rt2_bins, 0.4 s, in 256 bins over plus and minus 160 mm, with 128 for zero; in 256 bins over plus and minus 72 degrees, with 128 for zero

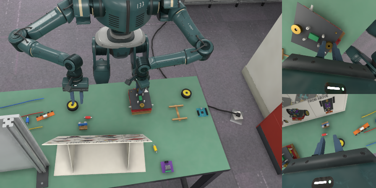R 444 -272 156, 31 -4 -95, -10 -99 1, 28. L 354 48 71, 0 0 -100, -96 -28 0, 21. Base. Camera 1108 -184 1194, -53 17 -83, 17 98 9

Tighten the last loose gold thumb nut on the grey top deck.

0 128 128 128 128 128 128 191 128 128 128 128 128 37 254 128 128 128
